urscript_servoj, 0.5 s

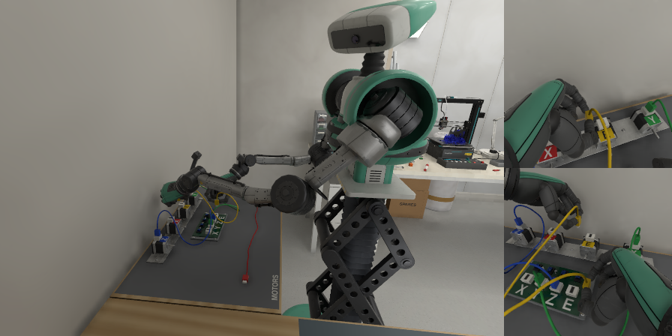R joints 8 21 -20 96 40 -46 29, 495 -82 51, 2 60 -80, 100 -2 1, 5, tips 18 33 106, 18 60 108, 7 45 63, -11 43 56, -22 42 51. L joints 42 8 -38 60 41 -41 35, 628 -24 91, 2 -60 -80, -100 -1 -2, 5, tips 18 -33 106, 18 -60 108, 6 -45 63, -10 -43 56, -22 -42 51. Torso joints 381. Base. Camera 269 892 562, 9 -94 -34, -99 -10 2
servoj([0.1386, 0.3750, -0.3570, 1.6782, 0.6951, -0.8069, 0.5017]) # right
rq_move(243) # right
set_thumb([0.018, 0.033, 0.106]) # right
set_index([0.018, 0.060, 0.108]) # right
set_middle([0.007, 0.045, 0.063]) # right
set_ring([-0.011, 0.043, 0.056]) # right
set_little([-0.022, 0.042, 0.051]) # right
servoj([0.7257, 0.1390, -0.6704, 1.0499, 0.7127, -0.7087, 0.6139]) # left
rq_move(243) # left
set_thumb([0.018, -0.033, 0.106]) # left
set_index([0.018, -0.060, 0.108]) # left
set_middle([0.006, -0.045, 0.063]) # left
set_ring([-0.010, -0.043, 0.056]) # left
set_little([-0.022, -0.042, 0.051]) # left
set_torso([0.381])
set_base([0.000, 0.000, 0.0000])

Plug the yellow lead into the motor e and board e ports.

servoj([0.1527, 0.3397, -0.3858, 1.6495, 0.6701, -0.7901, 0.4988]) # right
rq_move(254) # right
set_thumb([0.018, 0.035, 0.105]) # right
set_index([0.019, 0.055, 0.105]) # right
set_little([-0.021, 0.042, 0.052]) # right
servoj([0.7332, 0.0933, -0.6786, 0.9900, 0.7055, -0.6623, 0.6038]) # left
rq_move(255) # left
set_thumb([0.018, -0.036, 0.105]) # left
set_index([0.019, -0.055, 0.106]) # left
set_middle([0.006, -0.044, 0.063]) # left
set_ring([-0.011, -0.043, 0.056]) # left
set_little([-0.022, -0.041, 0.052]) # left
